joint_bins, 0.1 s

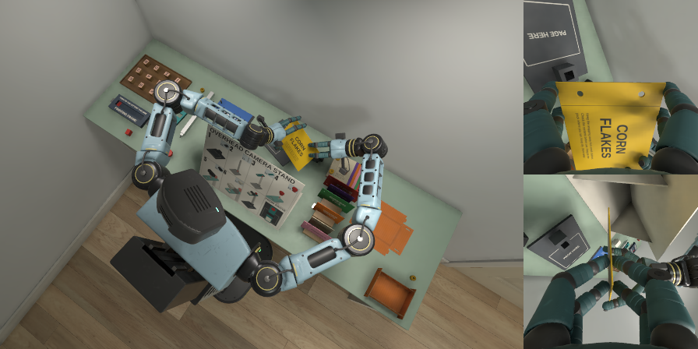R joints 92 34 -91 62 -34 88 62, 518 -88 1000, -36 73 -58, -66 24 71, 2, tips 19 -9 130, 19 9 131, -19 9 131, -19 -9 131. L joints 97 37 -98 119 -132 66 75, 531 27 962, 68 -25 -69, 65 -22 73, 112, tips 19 68 130, 19 -68 129, -19 -68 129, -19 68 129. Torso joints 631. Base. Camera 96 -219 2009, 22 20 -95, 64 -77 -2

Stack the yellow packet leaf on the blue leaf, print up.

128 128 128 128 128 128 128 30 128 127 128 128 128 128 128 129 128 128 127 128 128 128 128 128 128 128 128 240 128 128 128 128 128 128 128 128 128 128 128 128 128 128 128 128
